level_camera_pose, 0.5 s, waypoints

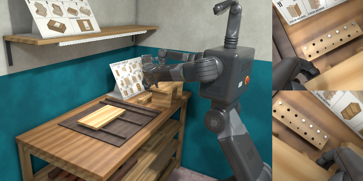R 245 543 1752, 52 76 -38, -66 65 39, 38, tips 15 21 124, 24 74 126, 6 74 125, -10 40 66, -22 39 60. L 147 544 1587, 65 75 -13, 66 -64 -38, 38, tips 15 -20 124, 24 -73 125, 6 -73 126, -10 -40 66, -22 -39 60. Base. Camera 689, 1 34 94, 100 -3 0
R561636688552576462434565539038t500500500i500500500m500500500r500500500l500500500 L537636647565575487566436462038t500500500i500500500m500500500r500500500l500500500 B500500500

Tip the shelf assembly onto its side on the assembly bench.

R561635688552576462434565539027t500506500i499499500m500490500r500499500l500501500 L537635647565575487566436462034t500498500i500498500m500508499 B499500500
